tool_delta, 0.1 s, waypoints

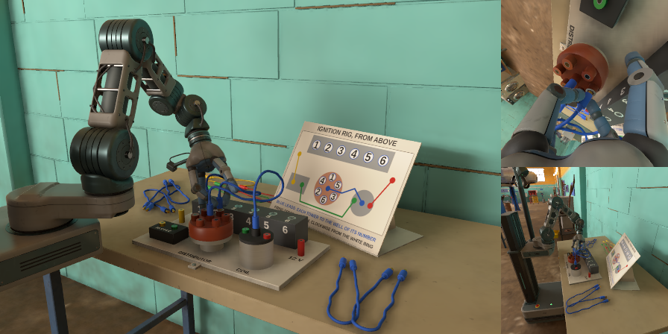R -92 417 1177, 28 81 -51, 84 5 55, 9, tips 0 -12 155, 98 0 155, 0 16 157, -97 0 156. Base. Camera 529, -1 27 96, 100 2 0

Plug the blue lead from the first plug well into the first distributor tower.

R509498510501500500491t500519488i500500500m500467477r500500500 B500500500
